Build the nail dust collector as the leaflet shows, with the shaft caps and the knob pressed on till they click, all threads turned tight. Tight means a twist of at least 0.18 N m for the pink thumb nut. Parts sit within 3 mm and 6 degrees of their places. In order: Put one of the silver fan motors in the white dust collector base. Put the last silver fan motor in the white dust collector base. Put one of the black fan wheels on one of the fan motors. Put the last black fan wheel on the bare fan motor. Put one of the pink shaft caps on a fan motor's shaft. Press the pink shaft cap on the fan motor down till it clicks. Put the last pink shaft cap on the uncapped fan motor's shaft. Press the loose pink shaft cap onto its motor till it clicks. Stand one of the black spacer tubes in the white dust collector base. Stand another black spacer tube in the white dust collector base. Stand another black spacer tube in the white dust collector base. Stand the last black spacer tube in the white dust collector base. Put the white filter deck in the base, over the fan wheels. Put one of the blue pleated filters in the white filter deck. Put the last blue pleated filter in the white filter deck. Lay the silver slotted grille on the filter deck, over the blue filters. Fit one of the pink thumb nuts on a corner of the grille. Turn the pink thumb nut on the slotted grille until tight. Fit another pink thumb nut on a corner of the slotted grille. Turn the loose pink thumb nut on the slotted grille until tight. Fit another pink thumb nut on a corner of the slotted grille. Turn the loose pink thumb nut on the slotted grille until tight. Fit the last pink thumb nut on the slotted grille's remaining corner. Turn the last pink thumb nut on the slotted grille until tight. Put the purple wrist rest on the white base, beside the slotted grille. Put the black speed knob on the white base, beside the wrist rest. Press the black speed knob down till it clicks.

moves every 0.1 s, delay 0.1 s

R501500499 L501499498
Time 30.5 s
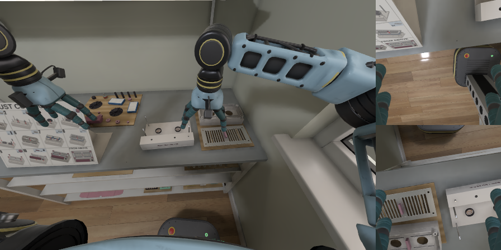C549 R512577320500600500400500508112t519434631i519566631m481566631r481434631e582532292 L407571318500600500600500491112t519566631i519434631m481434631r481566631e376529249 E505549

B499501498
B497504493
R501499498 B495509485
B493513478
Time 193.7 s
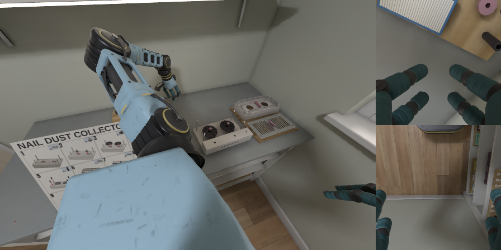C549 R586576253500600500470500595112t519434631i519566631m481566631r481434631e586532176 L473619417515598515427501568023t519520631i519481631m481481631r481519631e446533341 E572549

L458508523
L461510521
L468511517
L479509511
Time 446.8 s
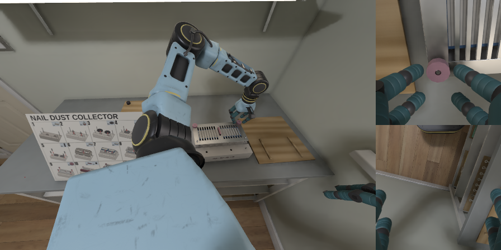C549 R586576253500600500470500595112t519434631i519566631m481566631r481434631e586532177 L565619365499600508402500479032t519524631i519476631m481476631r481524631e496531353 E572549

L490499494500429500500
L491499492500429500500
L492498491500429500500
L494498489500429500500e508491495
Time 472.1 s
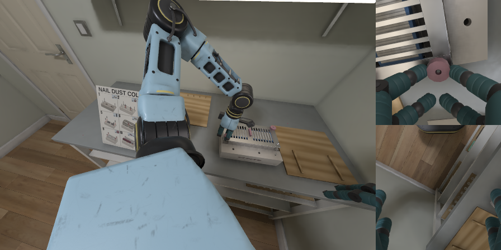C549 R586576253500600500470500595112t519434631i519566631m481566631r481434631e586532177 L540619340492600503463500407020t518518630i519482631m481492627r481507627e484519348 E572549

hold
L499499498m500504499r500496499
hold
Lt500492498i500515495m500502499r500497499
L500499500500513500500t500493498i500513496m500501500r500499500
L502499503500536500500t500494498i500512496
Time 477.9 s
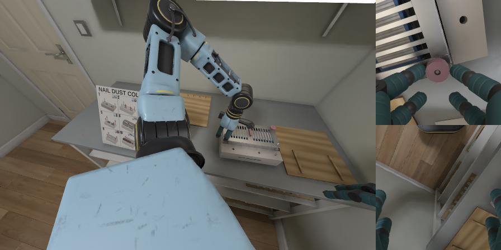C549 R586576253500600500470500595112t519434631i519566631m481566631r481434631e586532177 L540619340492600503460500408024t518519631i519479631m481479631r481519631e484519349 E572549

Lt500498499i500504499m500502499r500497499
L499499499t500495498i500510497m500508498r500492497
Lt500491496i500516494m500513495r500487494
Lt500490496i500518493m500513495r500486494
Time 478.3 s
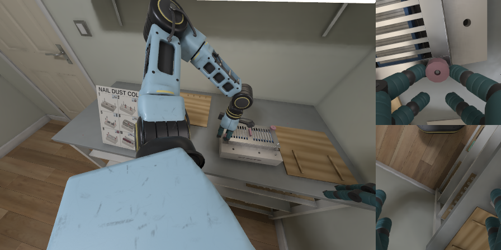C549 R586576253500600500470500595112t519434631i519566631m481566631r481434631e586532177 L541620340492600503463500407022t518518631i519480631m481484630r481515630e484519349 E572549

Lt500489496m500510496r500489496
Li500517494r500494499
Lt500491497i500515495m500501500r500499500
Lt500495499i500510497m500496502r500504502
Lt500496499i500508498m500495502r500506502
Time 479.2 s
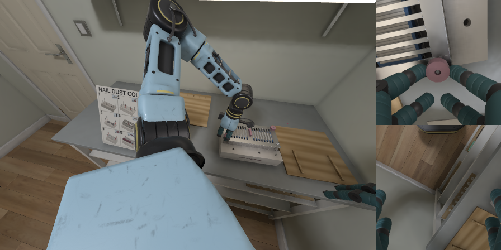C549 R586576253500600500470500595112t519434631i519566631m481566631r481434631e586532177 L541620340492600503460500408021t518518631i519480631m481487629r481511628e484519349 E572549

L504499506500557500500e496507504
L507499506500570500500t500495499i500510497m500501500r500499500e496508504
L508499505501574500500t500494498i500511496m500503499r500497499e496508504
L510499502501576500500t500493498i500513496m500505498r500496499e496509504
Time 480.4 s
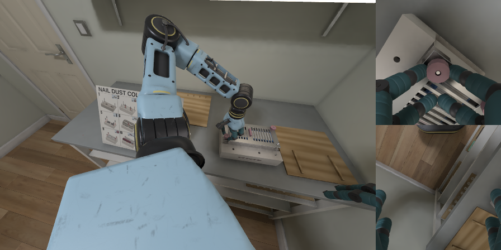C549 R586576253500600500470500595112t519434631i519566631m481566631r481434631e586532176 L549619340508600503462500593020t518517631i519482631m481491628r481507627e479528352 E572549

L498500487500576500500t500495498i500508497m500497501r500503501e495513504
L496500487500576500500t500496499i500505499m500496502r500504502e495513504
L493500488500576500500m500496501e496511503
L491499489500577500500t500494499i500507498m500499501r500501501
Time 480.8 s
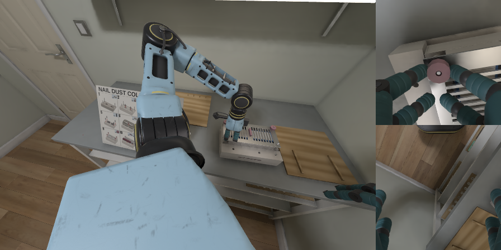C549 R586576253500600500470500595112t519434631i519566631m481566631r481434631e586532177 L549619337507600496546500589020t518518631i519482631m481488629r481510629e477532353 E572549

L490500491500577500500m500501499r500499499
L489500493499576500500i500506498m500501500r500499499
L490500496499563500500t500497499i500503499e498508502
L492499497499540500500t500501500i500501500m500499500r500501501
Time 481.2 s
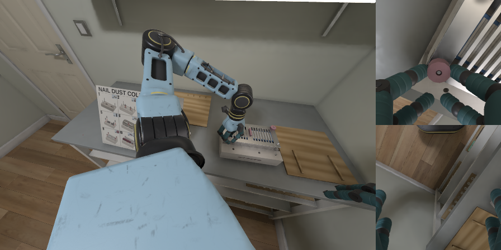C549 R586576253500600500470500595112t519434631i519566631m481566631r481434631e586532177 L546620334502600492598500522020t519518631i519482631m481488629r481510629e476535354 E572549

Lt500503500i500498500m500497500r500503501
Lt500505500i500496500m500494500r500506501
L499499499t500506500i500493500m500492501r500510501
Li500495500m500492501r500510501
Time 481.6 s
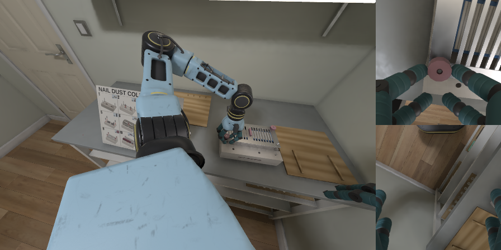C549 R586576253500600500470500595112t519434631i519566631m481566631r481434631e586532177 L545619334500600491600500497026t519522632i519480631m481484629r481513630e475536355 E572549

Lt500501500r500508501
Lm500496501r500505501
Lr500503501
Lm500498501
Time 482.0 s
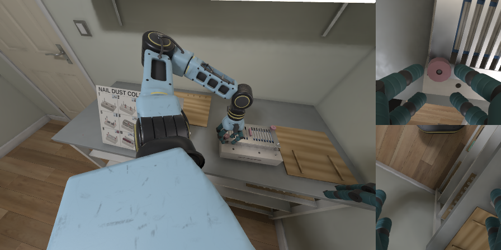C549 R586576253500600500470500595112t519434631i519566631m481566631r481434631e586532177 L545620334500600491600500497032t519524632i519476631m481477630r481523631e475536355 E572549

hold
Lr500501500
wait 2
L502499499501476500500
L506499501501452500500
L508499502500433500500e503492498
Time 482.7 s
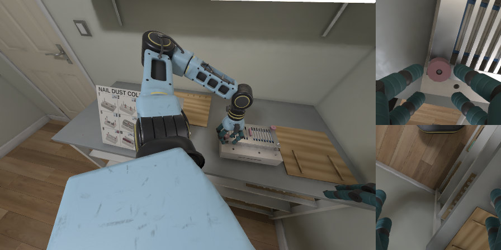C549 R586576253500600500470500595112t519434631i519566631m481566631r481434631e586532177 L546619334502600492598500519032t519524632i519476631m481476631r481524631e475536354 E572549

L509500504500427500500e505489498
L508499506500425499500
L506499508500424500500
L503499509500424499500e505489497
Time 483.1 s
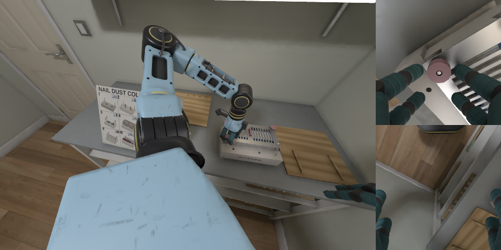C549 R586576253500600500470500595112t519434631i519566631m481566631r481434631e586532177 L549620336507600495560500580032t519524632i519476631m481476631r481524631e476533354 E572549

L501499510500424500500e506488497
L499499510500424500500e508486496
L497499510500424500500
L495499509500424499500
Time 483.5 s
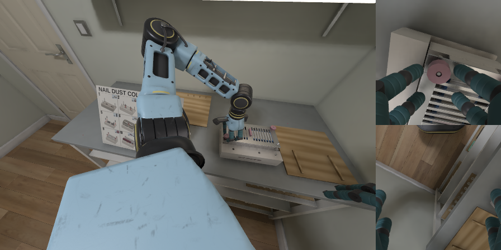C549 R586576253500600500470500595112t519434631i519566631m481566631r481434631e586532177 L549620340508600502478500598032t519524632i519476631m481476631r481524631e478529353 E572549

L492499508500424499500
L490499506500424500500e507489496
L489499504500423500500
L488499502500423500500
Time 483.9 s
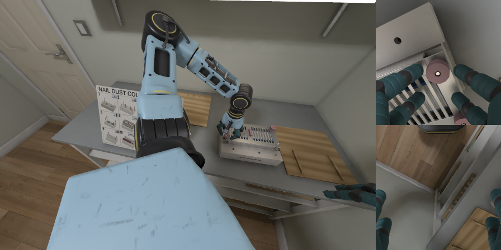C549 R586576253500600500470500595112t519434631i519566631m481566631r481434631e586532177 L547620343504600507411500546032t519524632i519476631m481476631r481524631e479526352 E572549

L488499499500424500500e507491496
L488499497500424500500e508491496
L489499495500424500500e508491496
L490499493500424500500e507492496
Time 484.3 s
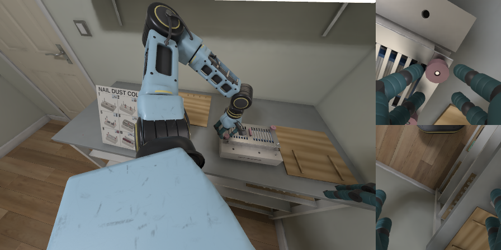C549 R586576253500600500470500595112t519434631i519566631m481566631r481434631e586532177 L543620343497600508408500461032t519524632i519476631m481476631r481524631e482522350 E572549

L492499491500428500500t500494500i500506500m500505500r500495500e507492496
L494499492500448500500e505495497
Lt500494500m500505500r500495500
L498500497500489500500t500498499i500502499m500501499r500499499
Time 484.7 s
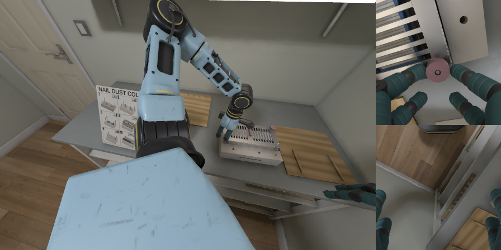C549 R586576253500600500470500595112t519434631i519566631m481566631r481434631e586532177 L541619341492600504458500409024t519520632i519479631m481480631r481520631e483520349 E572549

Lt500495498i500508497m500506498r500494498
Lt500492497i500514495m500512496r500488496
L499499499t500490496i500517494m500515495r500485495
Lm500511496
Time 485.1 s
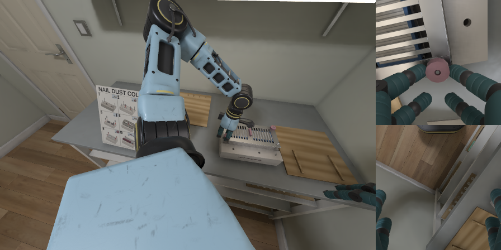C549 R586576253500600500470500595112t519434631i519566631m481566631r481434631e586532177 L540620340492600503462500407021t519518631i519481631m481490628r481511628e484519349 E572549

Lt500489496i500518494m500508497r500492497
Lt500493498i500513496m500499501r500501501
Lt500496499i500508498m500494502r500506502
hold
Lt500496499i500507498m500495502r500505502
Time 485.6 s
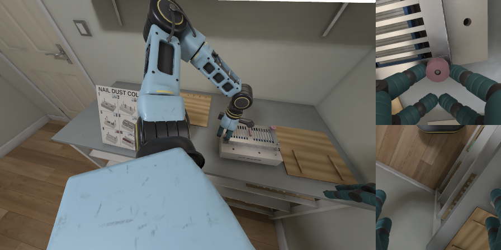C549 R586576253500600500470500595112t519434631i519566631m481566631r481434631e586532177 L540620340492600503462500407021t518518631i519480631m481491628r481509628e484519349 E572549

L500499501500513500500
L502499504500536500500t500495499i500509498m500499501
L505499506500558500500e497508504
L507499505501570500500m500501500r500499500e497508504
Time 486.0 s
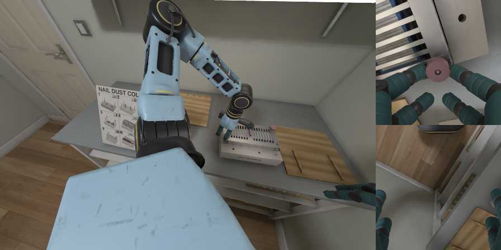C549 R586576253500600500470500595112t519434631i519566631m481566631r481434631e586532177 L541620342494600505435500424021t519518631i519480631m481487629r481513629e483521349 E572549

L509499504501574500500t500494498i500510497m500502499r500498499e497508504
L510499502501576500500e496509504
L510499500500576500500e495510504
L510499498500576500500e495510504
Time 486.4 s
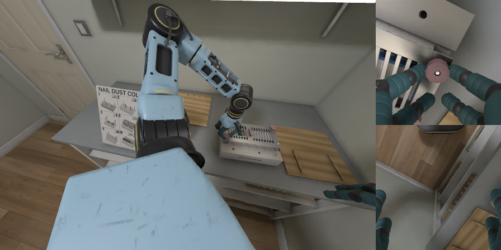C549 R586576253500600500470500595112t519434631i519566631m481566631r481434631e586532177 L544620343499600509401500488020t519517631i519481631m481489629r481511629e482523350 E572549

L510499495500576500500e495510504
L509499493501576500500e496511504
L508499491501576500500e496511504
L506499489500576500500e494512505
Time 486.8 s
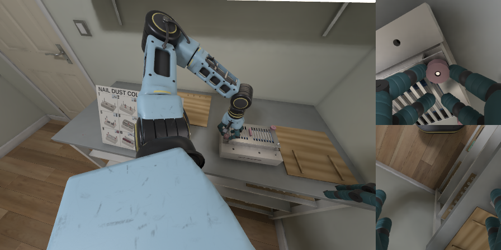C549 R586576253500600500470500595112t519434631i519566631m481566631r481434631e586532177 L548619342507600506435500576020t519517631i519481631m481489629r481511629e479527352 E572549

L504499488500576500500e496511504
L501499487500576500500
L498499487500577500500
L496499487500577500500i500510497m500501500r500499500
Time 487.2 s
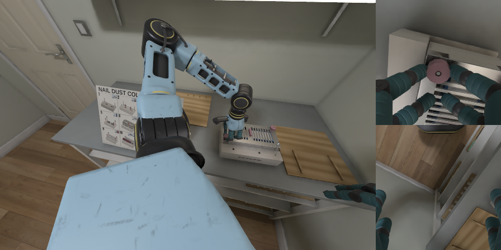C549 R586576253500600500470500595112t519434631i519566631m481566631r481434631e586532176 L549620338509600499516500599020t519518631i519482631m481489629r481511629e477531353 E572549

L494499488500576500500e497511503
L491500489500576500500t500493498m500502499e496510503
L490499492500576500500i500509497m500501500e498509502
L488499493500576500500e498509502
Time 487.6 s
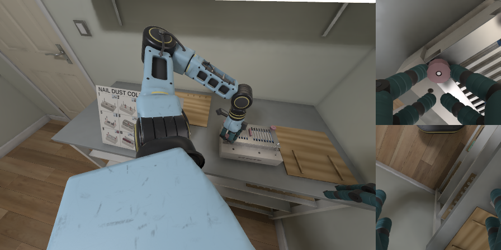C549 R586576253500600500470500595112t519434631i519566631m481566631r481434631e586532176 L548620335505600493580500560019t519518631i519482631m481490628r481510628e476534354 E572549

L489499496500563500500t500497499i500504499e500507501
L493499497500540500500t499500500i500501500m500499500
L496499498500519500500t500502500i500498500m500497500r500502500
Lt500504500i500496500m500495500r500505500
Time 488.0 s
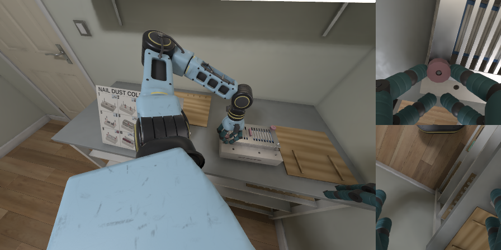C549 R586576253500600500470500595112t519434631i519566631m481566631r481434631e586532177 L545620334500600491600500498022t518519631i519481631m481490628r481510628e476536354 E572549

Lt500506500i500494500m500491501r500509501
Lm500490502r500510502
Lt500502500i500497500m500491502r500509502
hold
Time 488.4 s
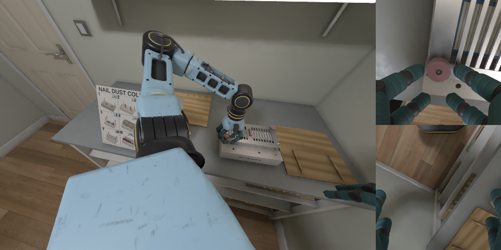C549 R586576253500600500470500595112t519434631i519566631m481566631r481434631e586532177 L545620334500600491600500497032t519525631i519476631m481480630r481520630e476536355 E572549

Lm500496501r500504501
hold
hold
L502499499500478500500
L505499500500455500500r500501500
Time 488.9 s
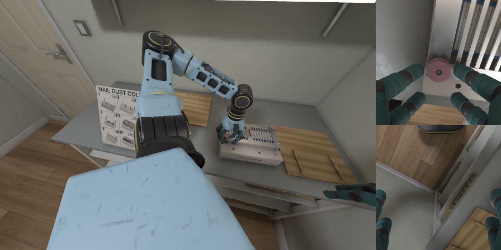C549 R586576253500600500470500595112t519434631i519566631m481566631r481434631e586532177 L545620334500600491600500498032t519524631i519476631m481477631r481523631e476536355 E572549

L508499502500438500500e503493499
L508499504500432500500e504491498
L507499505500430500500e504489498
L506499507500430499500e504490497
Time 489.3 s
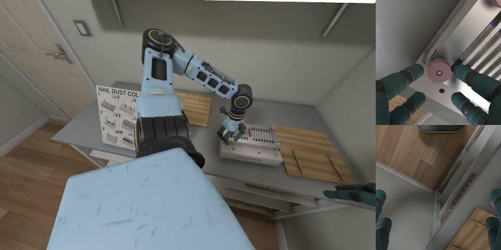C549 R586576253500600500470500595112t519434631i519566631m481566631r481434631e586532177 L547620335504600492585500552032t519524631i519476631m481477631r481524631e476535354 E572549

L504499508500429499500e505490497
L502499509500429500500e505489497
L500499509500429500500
L499499509500430500500
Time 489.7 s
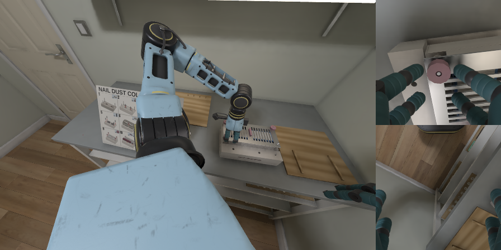C549 R586576253500600500470500595112t519434631i519566631m481566631r481434631e586532177 L549620338509600498521500598032t519524631i519476631m481477631r481524631e477531353 E572549

L497499509500430500500
L494499508500430500500e507489496
L492499507500430500500e507488496
L491499505501429500500e507488496
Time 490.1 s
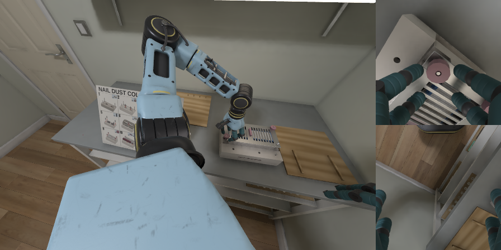C549 R586576253500600500470500595112t519434631i519566631m481566631r481434631e586532177 L548620342507600505436500577032t519524631i519476631m481477631r481524631e479526352 E572549

L490499503501429500500e507490497
L489499502501429500500e506491497
L489499500500430499500e506492497
L489499498500430499500e506492496
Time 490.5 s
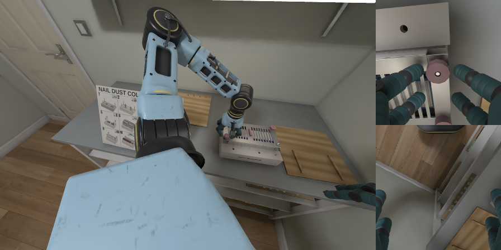C549 R586576253500600500470500595112t519434631i519566631m481566631r481434631e586532177 L546620343501600509401500517032t519524631i519476631m481477631r481524631e481524351 E572549

L489499495500430500500e507491496
L490499493500430500500
L491499492500429500500
L493499491500433500500t500494500i500507500m500505500r500494500
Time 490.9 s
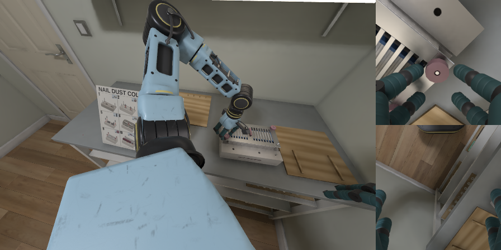C549 R586576253500600500470500595112t519434631i519566631m481566631r481434631e586532177 L542620342494600506426500433032t519524631i519476631m481477631r481524631e483521349 E572549

L495499493500452500500t500488500i500513500m500511500r500488500
L497499496500474500500t500488500m500511500
L498499497500490500500t500498499i500504498m500502499r500498499
Lt500490494i500519491m500513493r500487493
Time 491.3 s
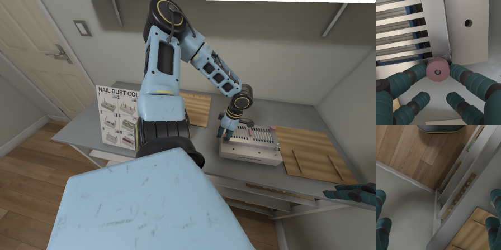C549 R586576253500600500470500595112t519434631i519566631m481566631r481434631e586532177 L540619340492600503467500405021t519518632i519481633m481484631r481516631e483520349 E572549

L499500499t500480489i500533481m500525485r500475485
Lt500475486i500539475m500532479r500468479
Lt500476488i500538477m500523485r500477485
Lt500474487i500539476m500523485r500477485
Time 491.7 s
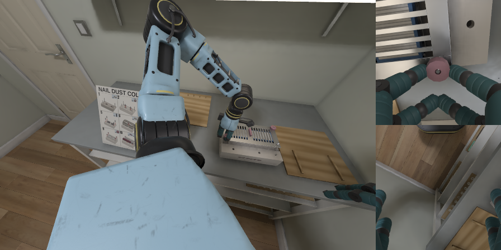C549 R586576253500600500470500595112t519434631i519566631m481566631r481434631e586532177 L540620340492600503470500405018t519517630i519482631m481495626r481505626e483520349 E572549

Lt500475488
hold
hold
L502498501500522500500e501501500
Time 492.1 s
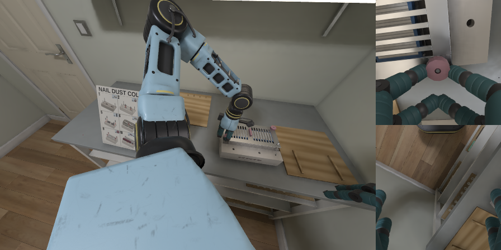C549 R586576253500600500470500595112t519434631i519566631m481566631r481434631e586532177 L540620340492600503470500405017t518516630i519483631m481495626r481505626e484520349 E572549

L504498504500545500500
L507498506500562500500
L508498505500568500500e496508504
L510498503500570500500e496507504
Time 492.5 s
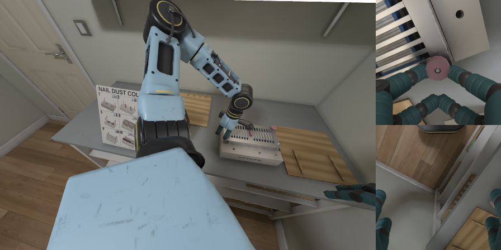C549 R586576252500600500470500595112t519434631i519566631m481566631r481434631e586532176 L541620342494600506430500429017t518516630i519483631m481495626r481505626e483521349 E572549

L510498501500571500500e496507504
L511498498500572500500e495509504
L510498496500572500500e495509504
L510498493500571500500e495510504
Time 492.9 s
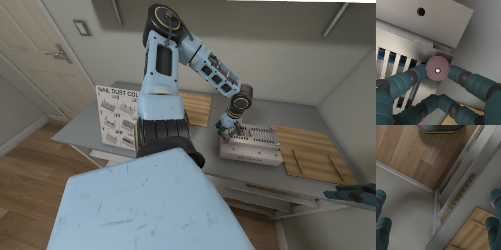C549 R586576252500600500470500595112t519434631i519566631m481566631r481434631e586532176 L544620343499600509400500491017t518516630i519483631m481495626r481505626e481523350 E572549

L509498491500571500500e495510504
L507499490500571500500e495511504
L505499489500571500500e495511504
L503499488500571500500e495511504
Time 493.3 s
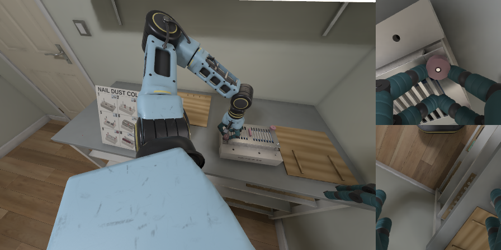C549 R585576252500600500470500595112t519434631i519566631m481566631r481434631e586532176 L548620342506600507424500566016t518516630i519483631m481495626r481505626e479526351 E572549

L500499487500572501500
L498499487500572501500
L495499488500572501500
L493499489500571500500e496511503
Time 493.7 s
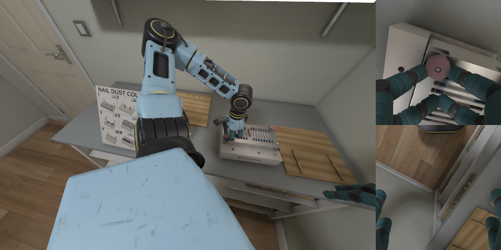C549 R585576253500600500470500595112t519434631i519566631m481566631r481434631e585532177 L550620339509600500495500600016t518515630i519483631m481495626r481505626e477530353 E572549

L491499490500571500500e497508502
L489499492501571500500i499539475
L488499494501568500500
L489499498501550501500
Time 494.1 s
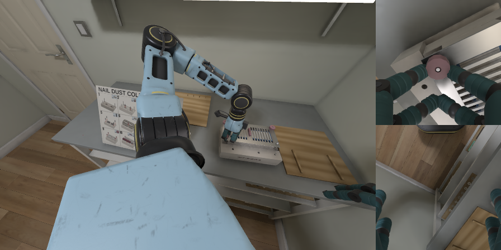C549 R585576253500600500470500595112t519434631i519566631m481566631r481434631e585532177 L548620335507600494568500573016t518515629i519483631m481495626r481505626e476533354 E572549

hold
L495499502
L497499502500504500500
hold
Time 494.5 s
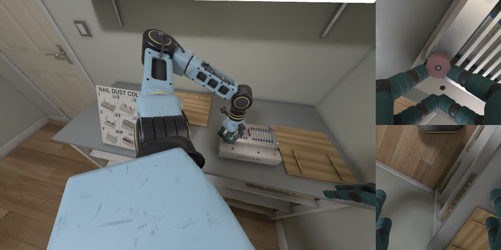C549 R585576253500600500470500595112t519434631i519566631m481566631r481434631e586532177 L547620334504600492592500538015t518515630i519484631m481495626r481505626e475535355 E572549

hold
hold
L494499501501525500500
L491499501501545500500e499503501
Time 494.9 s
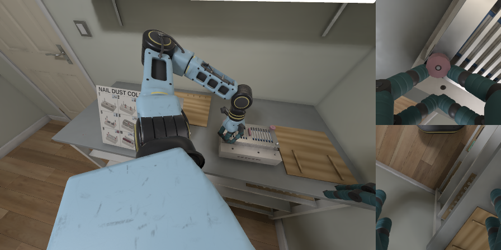C549 R585576253500600500470500595112t519434631i519566631m481566631r481434631e586532177 L547620334504600491593500538015t518515630i519484631m481495626r481505626e475536355 E572549

L491499502501544500500e499503501
L494499504i499536476m500524484r500476484e501500500
Lt500485493i500527482m500525484r500475484
hold
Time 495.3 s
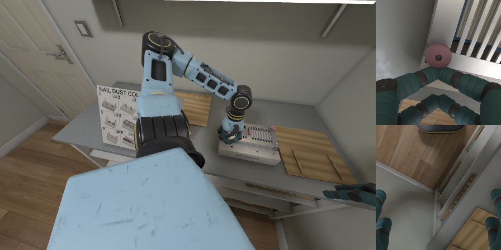C549 R586576253500600500470500595112t519434631i519566631m481566631r481434631e586532177 L545620334500600491600499497000t518505626i519495627m481495626r481505626e476537355 E572549

Lt500506505i500494504m500494505r500505505
Lt501504503i500502501m500500502r500500502
Lt501505502i500500501m500498501r500501501
Lt500509501i500493501m500493501r500508501
